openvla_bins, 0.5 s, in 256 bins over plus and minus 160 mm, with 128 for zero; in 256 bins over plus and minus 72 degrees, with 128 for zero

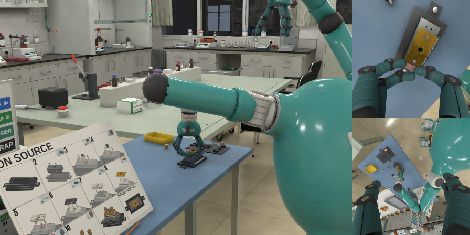R 343 -315 1483, -22 97 12, 48 22 -85, 126, tips 0 -75 146, 12 74 147, -12 74 147. L 48 152 1579, 0 96 26, 99 4 -14, 3, tips 0 13 130, 12 -16 132, -12 1 125. Base. Camera 567, -1 -97 -24

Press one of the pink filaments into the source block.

128 128 128 128 128 128 255 128 128 128 128 128 128 128 128 128 128 130 128 128 128 128 0 128 128 128 128 128 128 128 128 128 128 128 128
